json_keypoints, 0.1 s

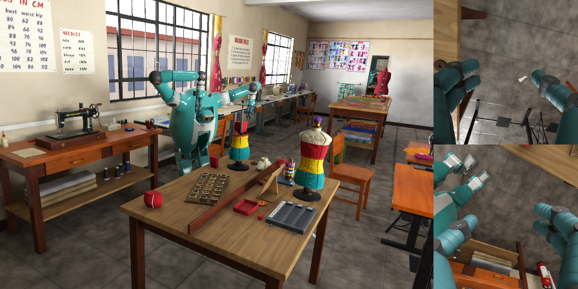R 321 -173 1151, -3 -3 -100, 79 -62 0, 69, tips 0 -44 145, 12 42 146, -12 42 146. L 292 328 1072, 1 0 -100, -56 83 -1, 63, tips 0 41 146, 12 -40 146, -12 -40 147. Base. Camera 2067 -1222 1492, -79 55 -27, 56 83 5
{"right": {"points": [324.7, -169.2, 1270.8, 286.6, -145.6, 1151.0, 356.3, -200.2, 1150.8], "thumb": [0.0, -43.6, 145.3], "index": [11.5, 41.9, 146.0], "middle": [-11.5, 42.1, 146.4]}, "left": {"points": [291.7, 328.3, 1191.5, 269.1, 362.4, 1071.3, 315.7, 293.6, 1071.8], "thumb": [0.0, 40.6, 145.5], "index": [11.5, -39.5, 146.2], "middle": [-11.5, -39.6, 146.7]}, "base": [0.0, 0.0, 0.000]}

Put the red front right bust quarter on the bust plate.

{"right": {"points": [315.2, -224.7, 1244.7, 280.2, -197.0, 1124.7, 345.1, -257.5, 1124.7], "thumb": [0.0, -43.9, 145.3], "index": [11.5, 42.3, 146.1], "middle": [-11.5, 42.5, 146.4]}, "left": {"points": [291.6, 327.7, 1191.8, 269.2, 361.8, 1071.6, 315.5, 293.4, 1072.0], "thumb": [0.0, 41.1, 145.5], "index": [11.5, -39.1, 146.2], "middle": [-11.5, -39.2, 146.7]}}
